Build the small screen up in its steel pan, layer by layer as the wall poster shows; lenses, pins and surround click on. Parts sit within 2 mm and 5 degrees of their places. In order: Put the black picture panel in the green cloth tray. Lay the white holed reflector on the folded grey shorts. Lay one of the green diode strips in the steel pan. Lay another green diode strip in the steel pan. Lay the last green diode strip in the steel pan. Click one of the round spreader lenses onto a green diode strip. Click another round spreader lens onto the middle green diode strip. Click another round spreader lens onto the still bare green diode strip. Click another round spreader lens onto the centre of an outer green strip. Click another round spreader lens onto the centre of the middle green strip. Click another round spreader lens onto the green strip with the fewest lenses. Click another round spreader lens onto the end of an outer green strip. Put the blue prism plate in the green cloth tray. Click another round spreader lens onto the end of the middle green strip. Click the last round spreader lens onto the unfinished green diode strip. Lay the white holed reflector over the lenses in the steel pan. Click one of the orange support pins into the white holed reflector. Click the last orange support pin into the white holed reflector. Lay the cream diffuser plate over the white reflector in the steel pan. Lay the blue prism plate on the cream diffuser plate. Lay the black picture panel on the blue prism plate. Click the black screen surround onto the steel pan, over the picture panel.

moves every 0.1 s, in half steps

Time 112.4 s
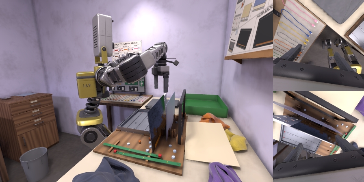C512 R528536426500600500525500403110e493504367 L481536567500600500500500400110e426504608

E431548
E398571
E372590
E356601
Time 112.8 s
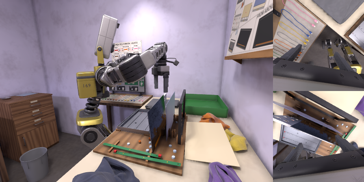C512 R528536426500600500525500403110e493504367 L481536567500600500500500400110e426504608

E351604
E359598
E379584
E410563
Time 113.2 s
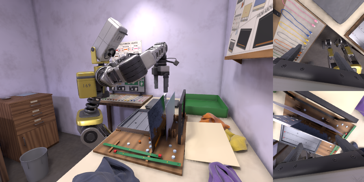C512 R528536426500600500525500403110e493504367 L481536567500600500500500400110e426504608

E446538
hold
hold
hold
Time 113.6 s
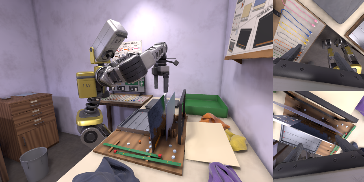C512 R528536426500600500525500403110e493504367 L481536567500600500500500400110e426504608

hold
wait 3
B500500493
B499500482
B498500468
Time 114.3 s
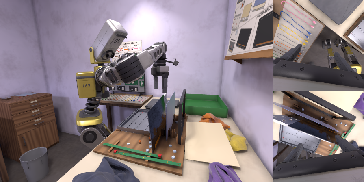C512 R526536423500600500522500402110e490504366 L484536565500600500496500400110e429504608

R499500498 B497500456
R499500498 L502500499 B497500445
R499500498 B497500436
L502500499 B496500429
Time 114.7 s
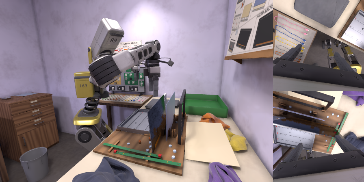C512 R513536406500600500505500400110e470504357 L497536553500600500479500402110e448504606

R499500499 B496501425
B496501423
L500500500 B496500424
B496500427
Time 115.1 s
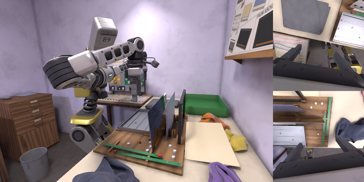C512 R492536387500600500482500402110e440504349 L510536535500600500458500409110e474504597

B496500432
B497500439
B497500449
B498500460
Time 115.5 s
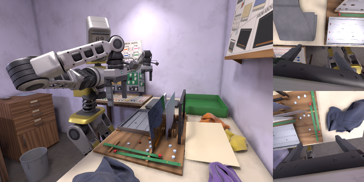C512 R474536377500600500466500406110e414504348 L517536519500600500443500418110e494503585

R502500501 L499500502 B498500473
B499500486
R504500501 L499500504
L499500502
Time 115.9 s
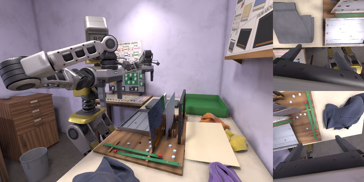C512 R471536375500600500462500407110e407504349 L518536516500600500440500420110e499504582

hold
hold
hold
E510501
E534503
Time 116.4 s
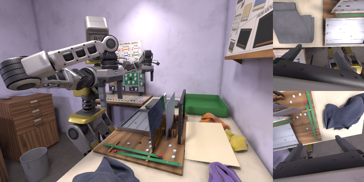C512 R471536375500600500462500407110e407504349 L518536516500600500440500420110e498504582

E568506
E600509
E621511
E625511
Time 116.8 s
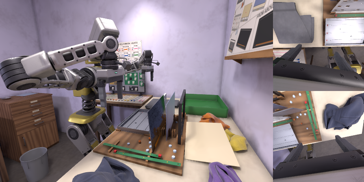C512 R471536375500600500462500407110e407504349 L518536516500600500440500420110e499504582

E613510
E584507
hold
hold
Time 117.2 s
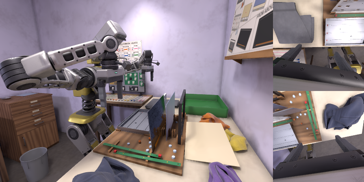C512 R471536375500600500462500407110e407504349 L518536516500600500440500420110e499504582

hold
hold
hold
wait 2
R505502502500506500460 L503516503
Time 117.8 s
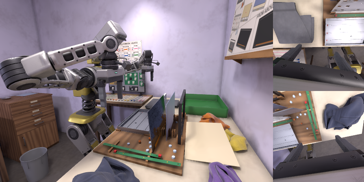C512 R471536375500600500462500408110e407504349 L518537516500600500440500420110e499504582

R511502506500512500460 L509534507
R521504513501520497460 L518560512
R527506517501528497460 L522574515
R531508517501534497460 L519568514500502500500
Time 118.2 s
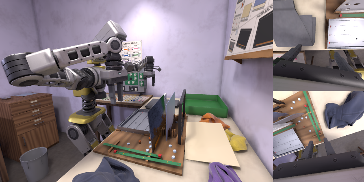C512 R475537378501600500447501415025e410501349 L521550518500600500440500420110e497508584

R534508518501536497488 L513550510
R534508518501538497500 L507526506
R535508520501538497500
R535506520503536497500 L500500500
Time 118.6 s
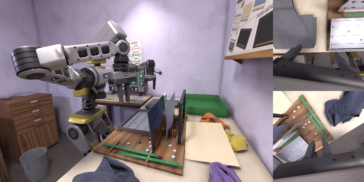C512 R483539382503600500425502433024e417496350 L523554519500600500439500421110e496511585

R534506518502536495500e526476509
R532508519500536496500e526474510
R532508519501536497500e529474511
R534508518503536497500
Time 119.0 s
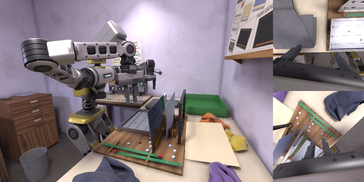C512 R490541386505600500410505456024e423491352 L523554519500600500439500421110e496511585

R534506518503536497500
R535508520501536497500
R535508520501536497500
R534508518500536496500
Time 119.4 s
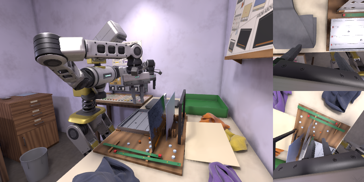C512 R497542390507600499402507481024e430487355 L523554519500600500439500421110e496511585

R534506518500538496500
R534506518501536497500
R534508518503536497500e532480519
R534508518503536497500
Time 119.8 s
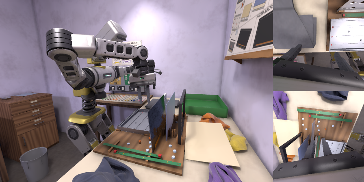C512 R505544394509600498401509509024e437483358 L523554519500600500439500421110e496511585

R532506519500536496500
R531508517501534497500
R531508515501532497500
R523506512501526497500
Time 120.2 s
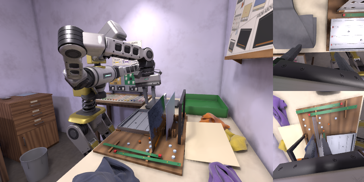C512 R511546397510599496406510533024e444480362 L523554519500600500439500421110e496511585

R515502509501516497500
L500500500
R503500501500502500500
hold
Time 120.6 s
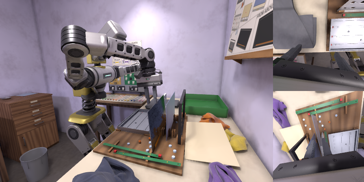C512 R513546398510599496408511538024e446480364 L523554519500600500439500421110e496511585

hold
R500506500
R500512500
R501520497
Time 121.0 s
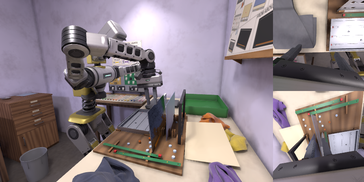C512 R513547398510599496408511538024e446480364 L523554519500600500439500421110e496511585

R503528497
R504534498e509526492
R504536498e509528490
R504532498
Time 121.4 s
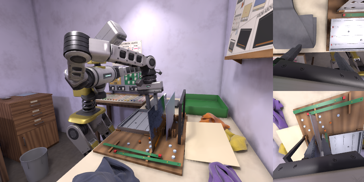C512 R514555398510599496408511538024e448485362 L523554519500600500439500421110e496511585

R504526498
R502520499
R500512500
hold
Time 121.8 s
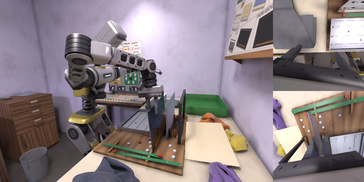C512 R514558398510599496408511538024e449486362 L523554519500600500439500421110e496511585

R500502500
R500500500500500500477
hold
hold
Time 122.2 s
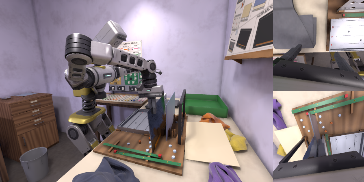C512 R514558397510599496408511538002e449486362 L523554519500600500439500421110e496511585

hold
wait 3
R498494501
R498488501
R498472501
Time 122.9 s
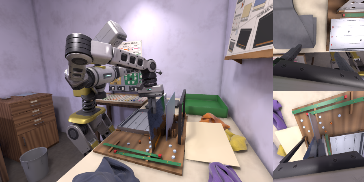C512 R514557397509599495408511538002e449486362 L523555519500600500439500421110e496511585

R499456503
R499440503
R499428503
R499422503501500497500
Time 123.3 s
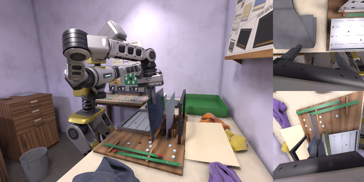C512 R513544398510599495408511538002e447483363 L523554519500600500439500421110e496511585

R499422503e484472509
R498424501e488470512
R498422501e490474511
R498422501e490476513
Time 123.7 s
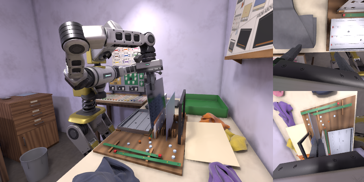C512 R513528398510599495408511538002e445477365 L523554519500600500439500421110e496511585

R498424501
R499426503
R499432503
R498446501
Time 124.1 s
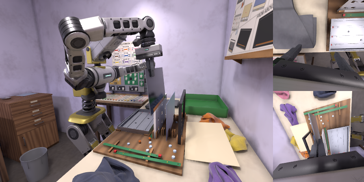C512 R513513398510599495408511538002e444472368 L523554519500600500439500421110e496511585

R498466501
R500482500
hold
hold
hold
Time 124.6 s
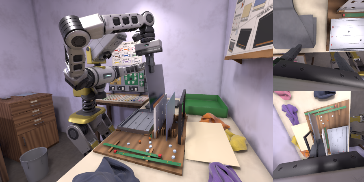C512 R513510398510599495408511538002e444471369 L523554519500600500439500421110e496511585

R497494503504506500500
R494490507505512502500
R488482512503520503500
R484476518504528505500
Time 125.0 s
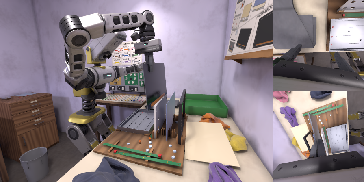C512 R511508399508600496411509546002e444470370 L523554519500600500439500421110e496511585

R481472521505532507500e498476520
R479472522506534508500
R479472522506536508500
R479472522506536508500
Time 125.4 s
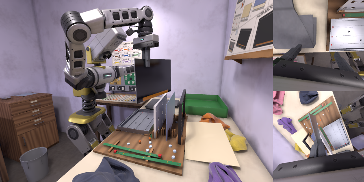C512 R507503404501600498426502567002e444466374 L523554519500600500439500421110e496511585

R480472524505534507500
R481474526505534507500
R481476526506536508500
R481476526506536508500
